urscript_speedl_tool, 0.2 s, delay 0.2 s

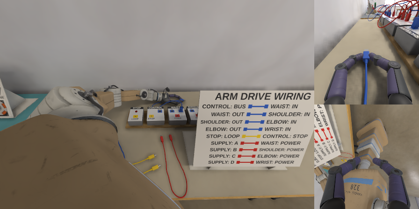R 415 246 -124, -39 91 15, 8 19 -98, 28, tips 0 -23 146, 0 22 146. L 169 501 571, 97 24 7, 7 0 -100, 9, tips 0 12 145, 0 -13 146. Base. Head 50 44. Camera 1340, 0 69 72, 100 0 0

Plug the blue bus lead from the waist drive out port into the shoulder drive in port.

speedl(in_tool([0.000, 0.000, 0.000, 0.00, 0.00, 0.00]), a=5) # right
rq_move(198) # right
set_thumb([0.000, 0.000, 0.000]) # right
set_index([0.000, 0.000, 0.000]) # right
speedl(in_tool([0.113, 0.002, -0.051, -0.63, -0.19, 0.13]), a=5) # left
rq_move(255) # left
set_thumb([0.000, 0.000, 0.000]) # left
set_index([0.000, 0.000, 0.000]) # left
set_base([0.000, 0.000, 0.00])
set_head([0.00, 0.00])
